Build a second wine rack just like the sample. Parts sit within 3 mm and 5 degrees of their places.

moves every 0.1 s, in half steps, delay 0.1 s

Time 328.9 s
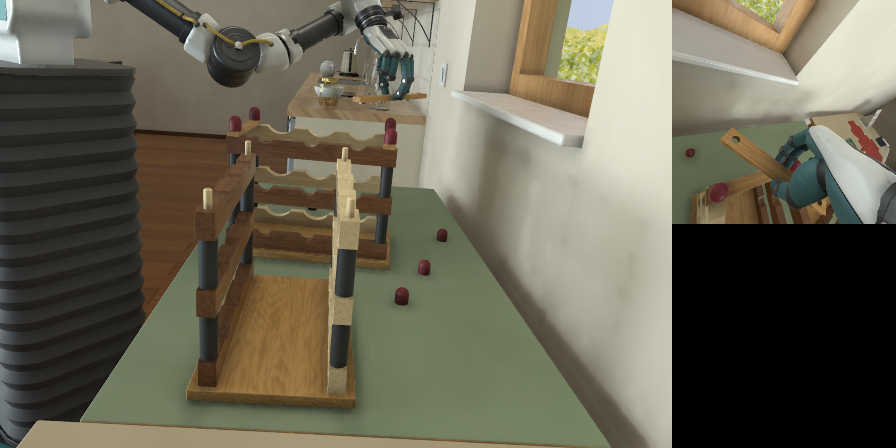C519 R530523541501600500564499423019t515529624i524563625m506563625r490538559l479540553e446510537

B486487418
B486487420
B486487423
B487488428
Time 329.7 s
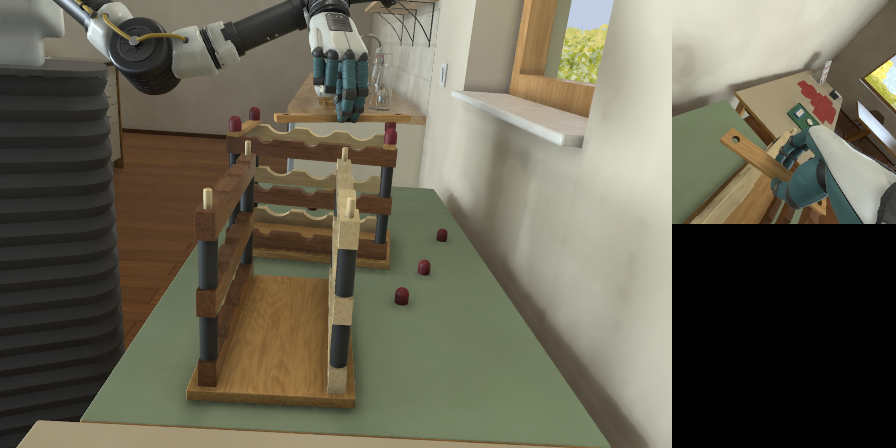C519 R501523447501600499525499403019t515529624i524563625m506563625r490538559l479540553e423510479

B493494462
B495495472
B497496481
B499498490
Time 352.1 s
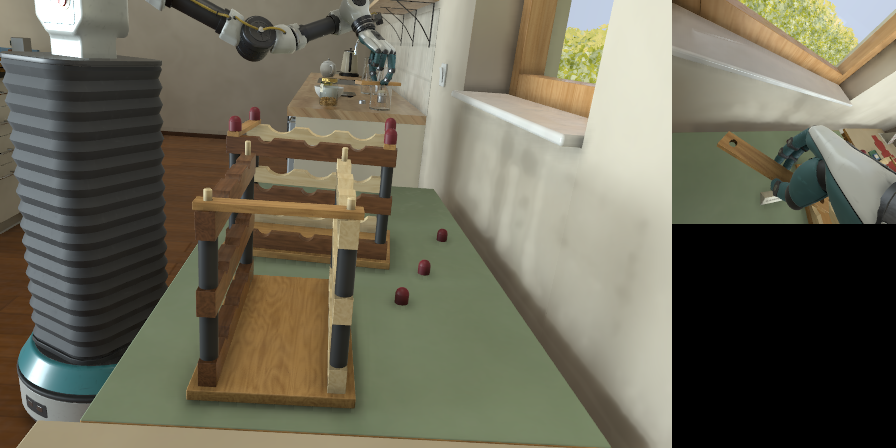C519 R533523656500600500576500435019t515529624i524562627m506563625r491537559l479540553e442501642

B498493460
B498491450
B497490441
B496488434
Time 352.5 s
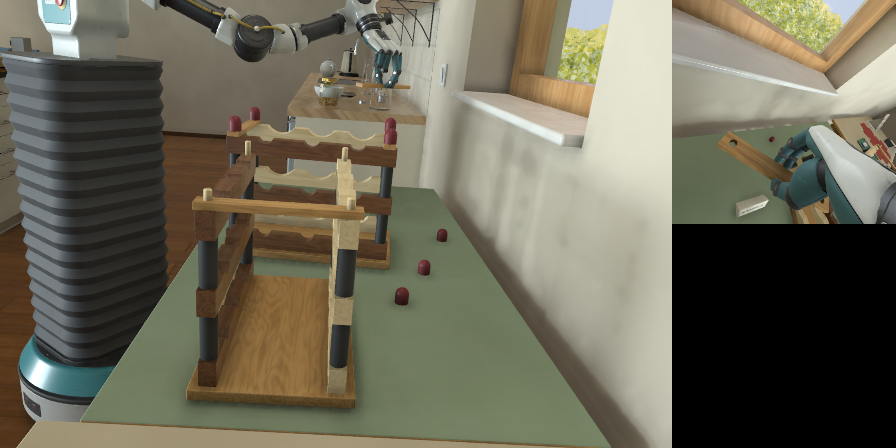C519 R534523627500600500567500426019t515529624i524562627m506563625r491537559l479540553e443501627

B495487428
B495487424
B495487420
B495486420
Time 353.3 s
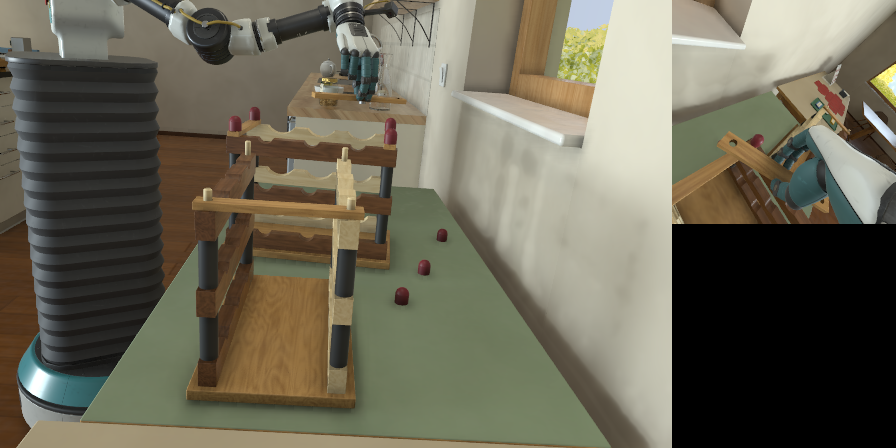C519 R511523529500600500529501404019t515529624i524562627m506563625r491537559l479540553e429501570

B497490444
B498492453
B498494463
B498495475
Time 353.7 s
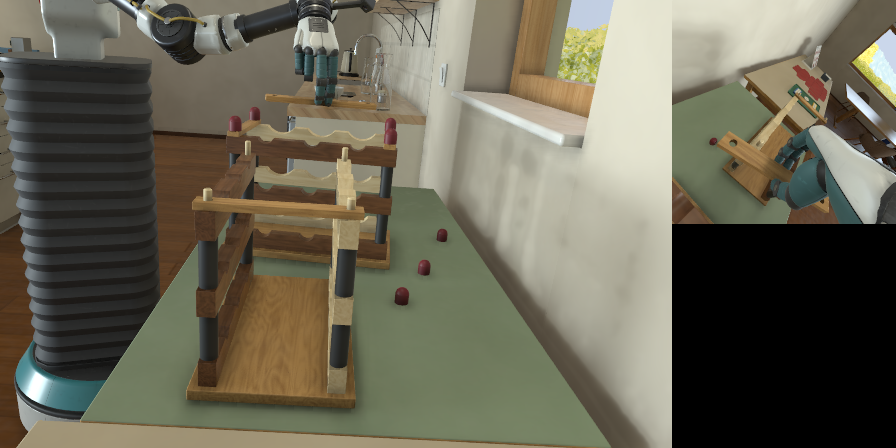C519 R492523499500600501513501401019t515529624i524562627m506563625r491537559l479540553e417501551

B499497487
hold
hold
hold
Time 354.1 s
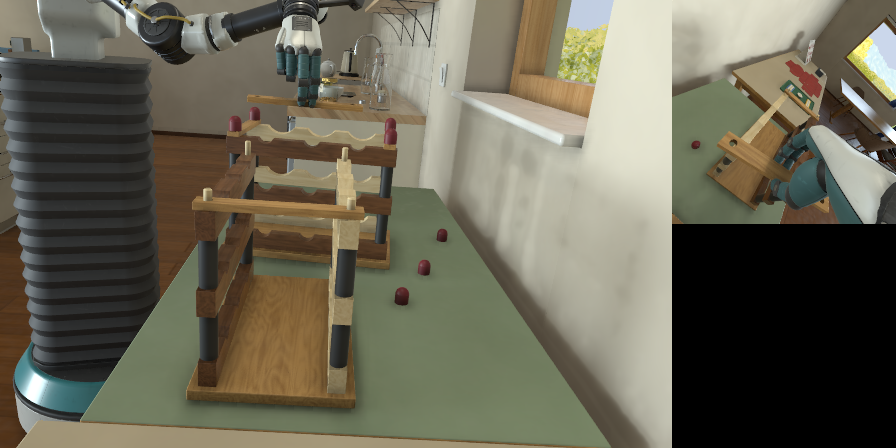C519 R488523493500600500510500400019t515529624i524562627m506563625r491537559l479540553e413501546

hold
hold
hold
R489510486500504500500
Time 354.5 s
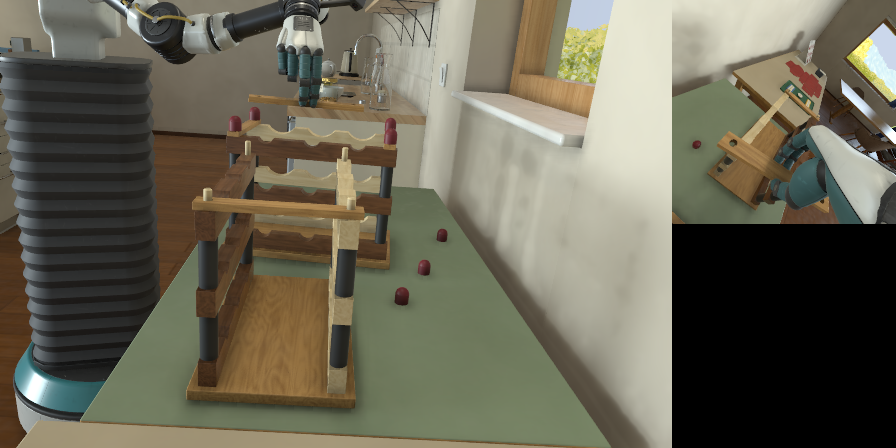C519 R488523493500600500510500400019t515529624i524562627m506563625r491537559l479540553e413501546

R484524472500510500500
R480534463500512500500
R481530465499512498500
R485520474
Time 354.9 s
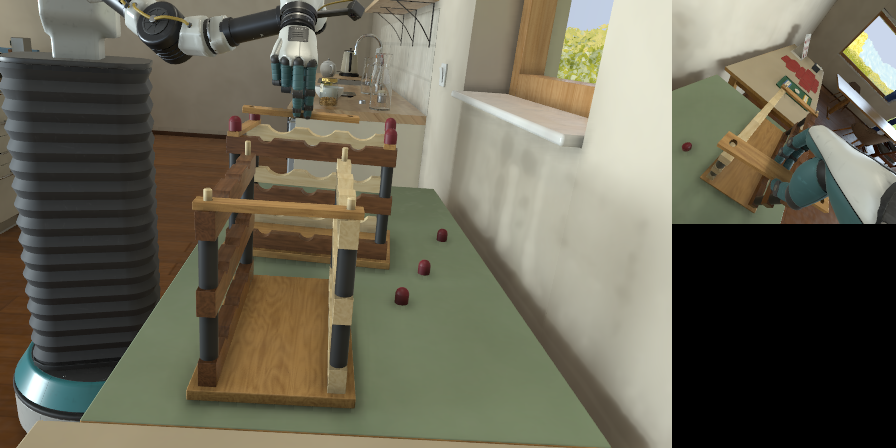C519 R486529488500600501504501400019t515529624i524562627m506563625r491537559l479540553e412500545

R489510486499506498500
R493502497
hold
hold
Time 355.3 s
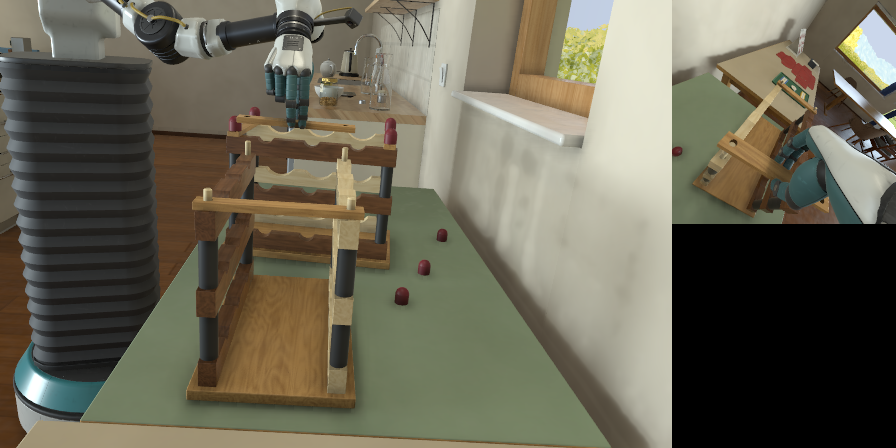C519 R484531484501600500500500400019t515529624i524562627m506563625r491537559l479540553e412501543

hold
hold
R497506502499500498500
R496518505498498497500
R496526505496498498500
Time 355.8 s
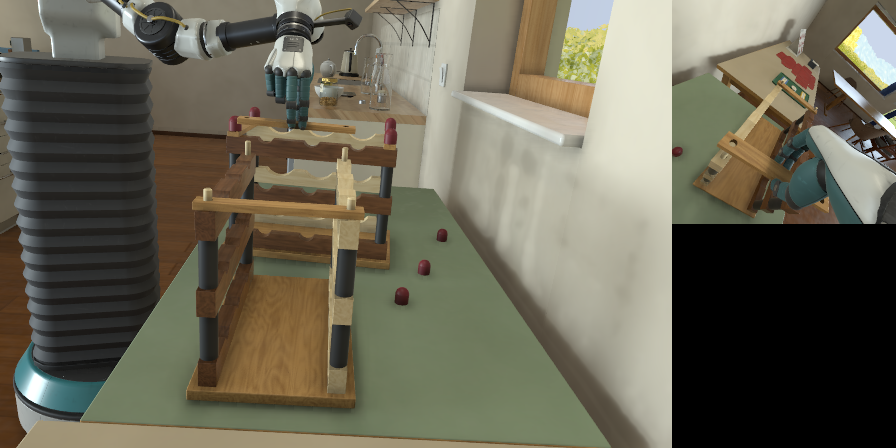C519 R485532484501600500501500400019t515529624i524562627m506563625r491537559l479540553e411501543

R496524505496500498500
R498518504
R498512504
R497508502
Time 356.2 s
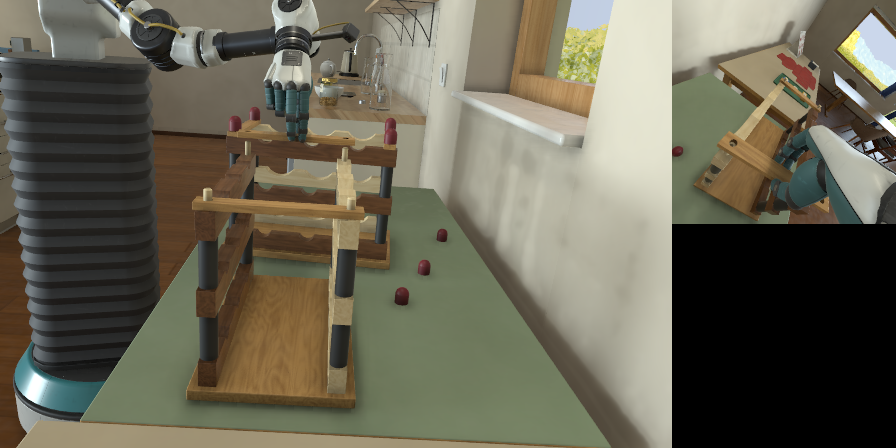C519 R485538485502600498501498400019t515529624i524562627m506563625r491537559l479540553e409504544

R497508502
R496508500
R497506502
hold
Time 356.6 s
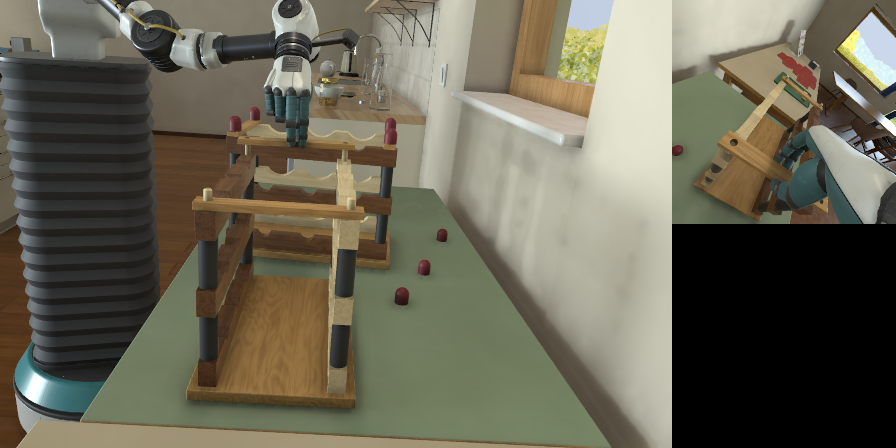C519 R485540485502600498501498400019t515529624i524562627m506563625r491537559l479540553e409505544

hold
hold
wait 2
R495502503
R495508503499500498500
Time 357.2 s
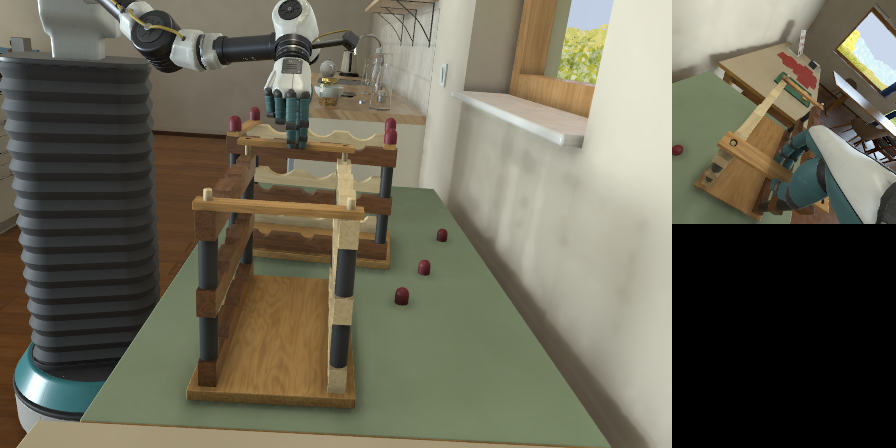C519 R485540485502600498501498400019t515529624i524563627m506563625r491537559l479540553e409505544

R495514503497500499500
R497514502
R497512502
R497506502
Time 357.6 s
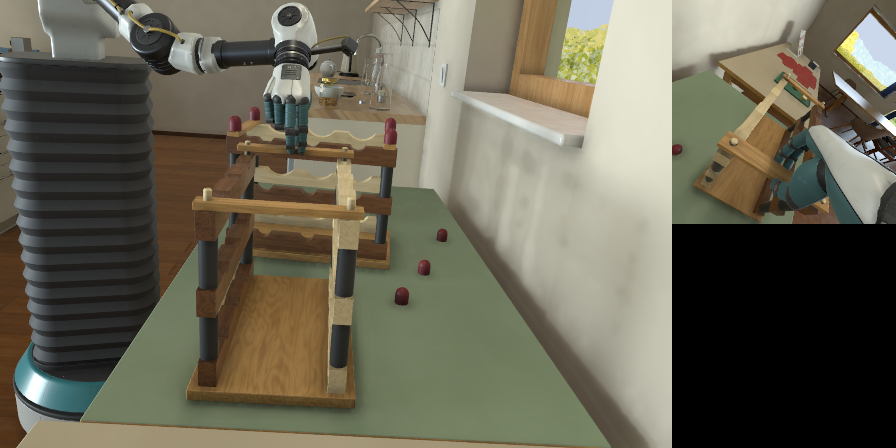C519 R485543485503600497501497400019t515529624i524563627m506563626r491537559l479540553e409506545

hold
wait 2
Rt501514496i499494498m500494497
Rt500505499i500498499m500498499
R497496502t500499500i500501500m500501500
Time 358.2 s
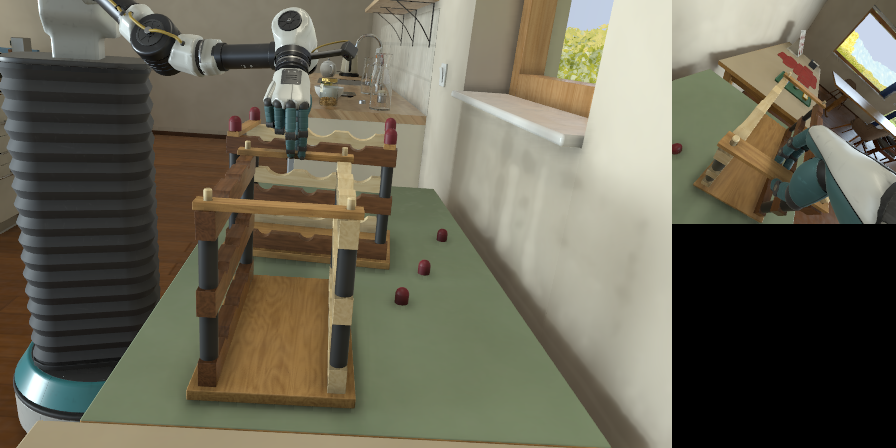C519 R485545485503600497501497400019t515529624i524563627m506563625r491537559l479540553e409506545

Rt500497500i500503500m500503500
Rt500495500i500505500m500505500
Rt500490500i499512499m500510500r500501503l500499503
Rt500494500i500509499m500508500l500499504
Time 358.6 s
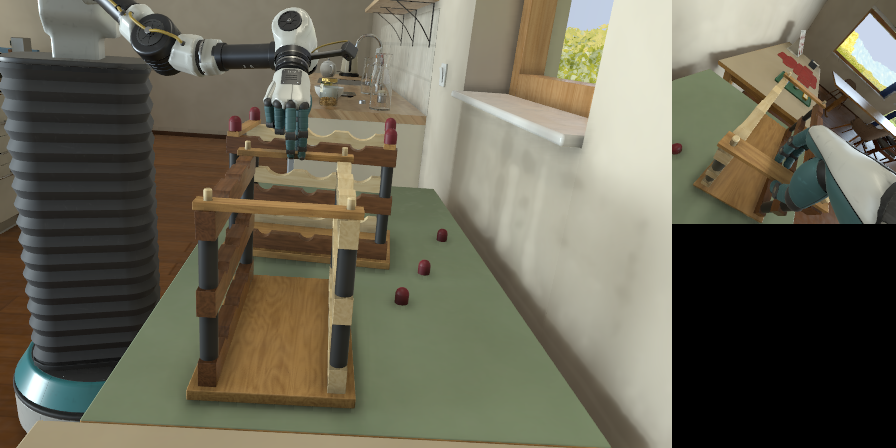C519 R485545485503600497501497400026t515525624i524566626m506566626r491537559l479540553e409506545

Ri500505499m500504500r500502505l500499503
Rl500500502
Rt500501500i500499500r500501503l500500502
hold
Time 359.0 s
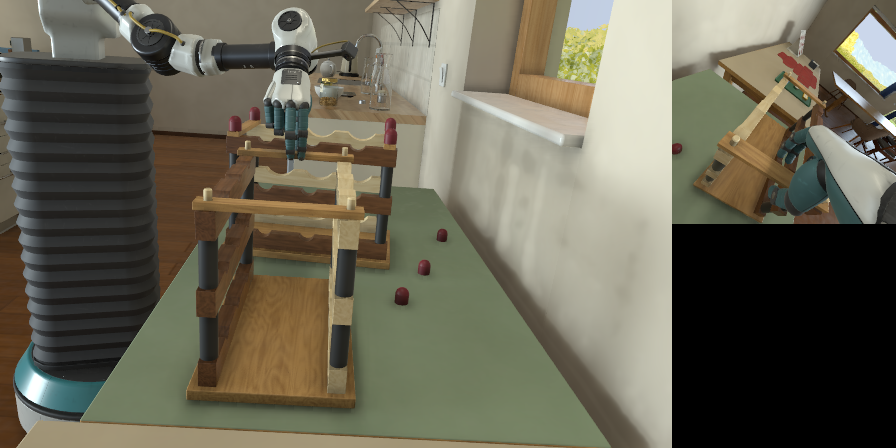C519 R485545485503600497501497400040t515519624i524574625m506574626r491539564l479539556e409506545

Rl500500502
Rr499501501
R498490504500498500500
R499486505
R502474511500496500500
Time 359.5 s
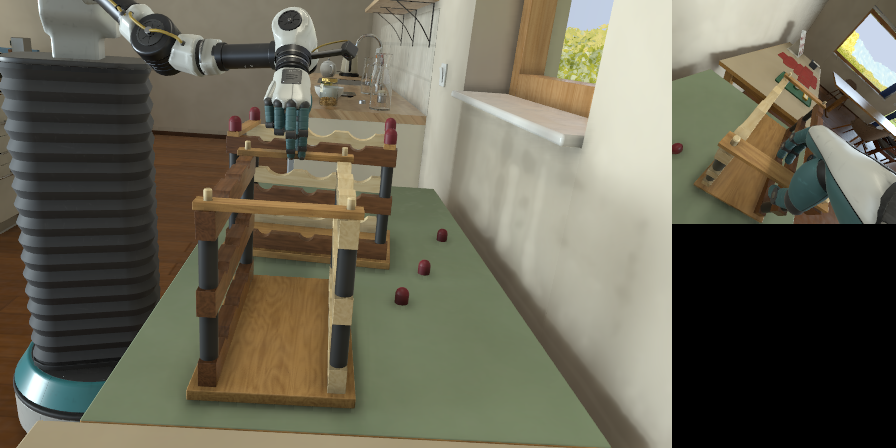C519 R485544485503600497502497400038t515520624i524574625m506573626r490540566l478539559e409506545

R505466520500492500500l501500501
R519460544498480501500
R531462568499468503500
R540468588499462503500
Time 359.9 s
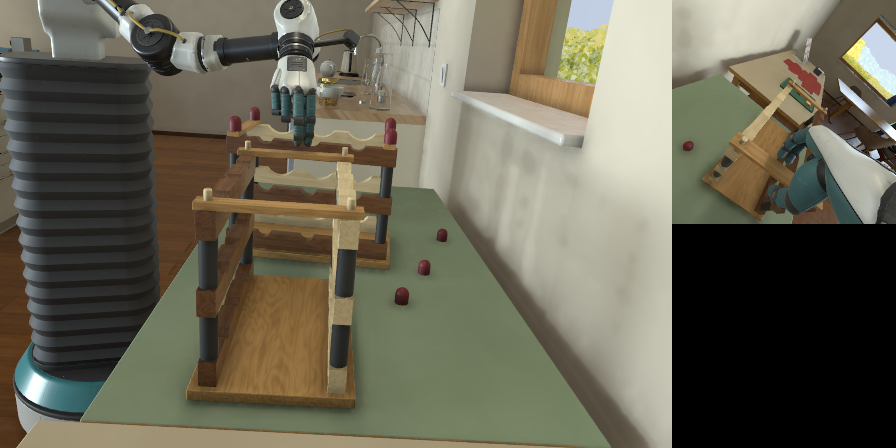C519 R488539490502600497510496401038t515520624i524574625m506573626r490540566l479539560e409507545

R541476597499460503500
R541484604501458502500
R539488605502458503500
R536492607501458502500
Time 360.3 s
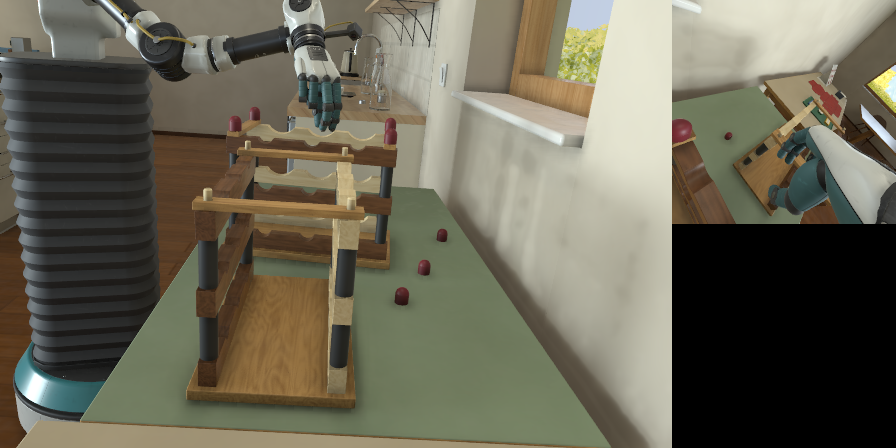C519 R496535509501600497537497407038t515520624i524574625m506573626r490540566l479539560e410510551

R532492609501458502500
R529494611502458499500
R529494611502458499500
R526496615502458499500
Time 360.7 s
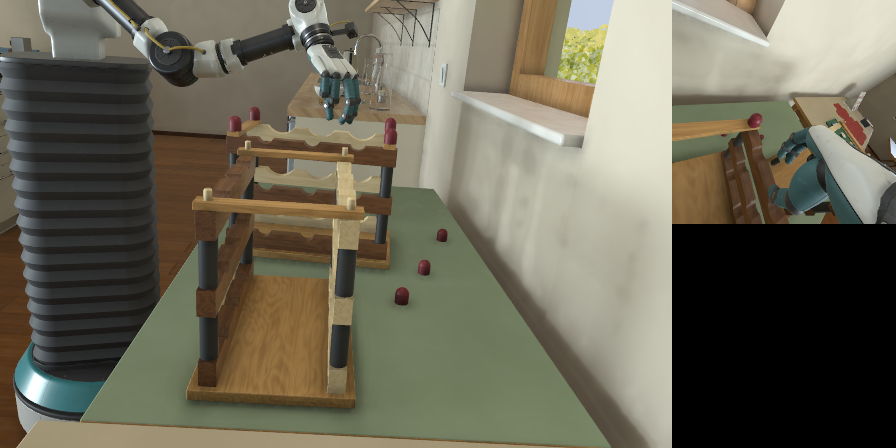C519 R503534530501600498561498421038t515520624i524574625m506573626r490540566l479539560e412514560

R524496616501458502500
R523498617501458502500
R519500614502460499500
R515504615502460499500
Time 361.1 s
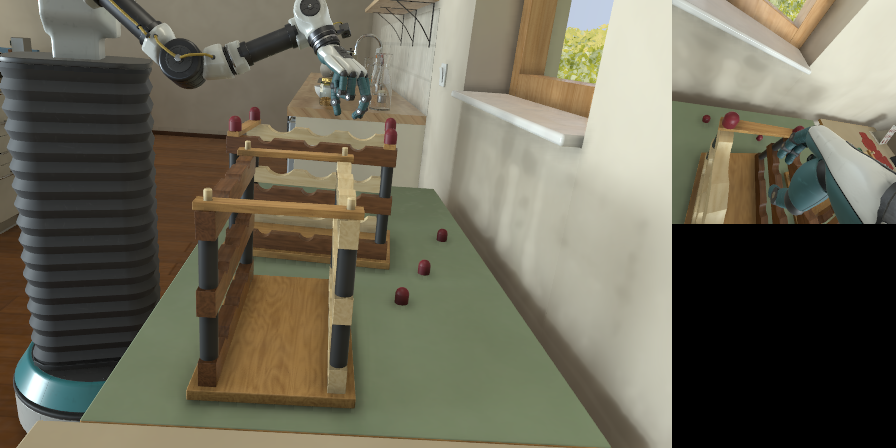C519 R508535552500600498581499441038t515520624i524574625m506573626r490540566l479539560e413517571

R509506613502458499500
R504512612502458499500
R497520609502458499500
R490536601500458500500
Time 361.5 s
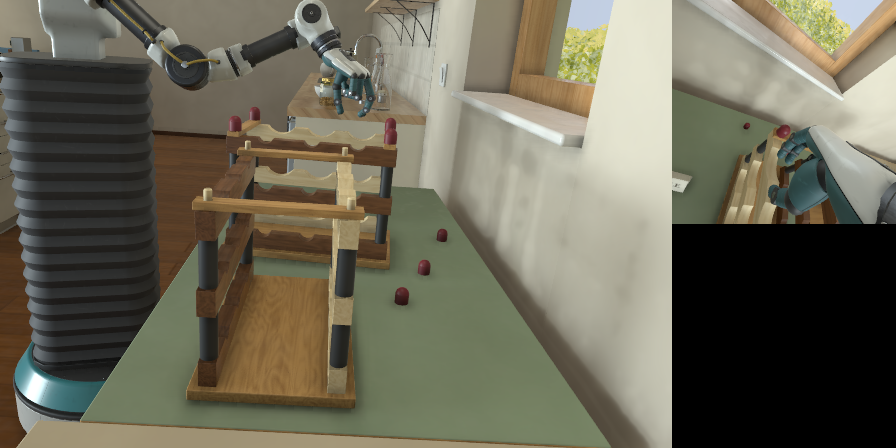C519 R510537574501600499594499466038t515520624i524574625m506573626r490540566l479539560e413519581

R484552591500458500500
R478566581501460502500
R472578575501460502500
R467586571500460500500
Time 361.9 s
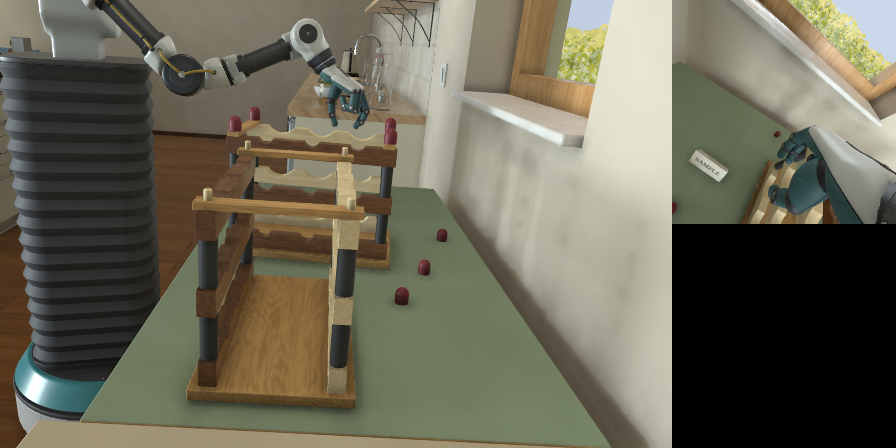C519 R507548591501600500600499493038t515520624i524574625m506573626r490540566l479539560e408525589

R465590567500460500500
R462594565501460502500
R460594561501460502500
R458596558500462500500
